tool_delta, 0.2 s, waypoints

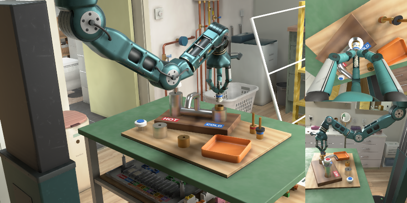R 232 456 1444, 0 100 0, -21 0 -98, 3, tips 0 -10 152, 9 5 152, -9 5 152. Base. Camera 631, -2 32 95, 100 6 0

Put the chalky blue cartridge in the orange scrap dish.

R509545494500500500497t500515492i483490489m517489488
